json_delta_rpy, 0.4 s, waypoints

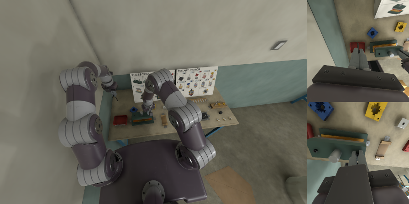R 431 -27 128, 0 0 -100, 30 -96 0, 9. L 544 220 278, 1 0 -100, -31 -95 -1, 4. Camera 16 -8 892, 56 -8 -82, -14 -99 0

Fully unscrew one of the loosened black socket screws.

{"right": {"position": {"x": -1.3, "y": -0.7, "z": -0.8}, "rotation": {"roll": 0.1, "pitch": -0.2, "yaw": 48.8}, "grip": 0.00}, "left": {"position": {"x": -0.4, "y": 0.3, "z": 0.2}, "rotation": {"roll": 0.0, "pitch": 0.0, "yaw": -0.1}, "grip": 0.00}}
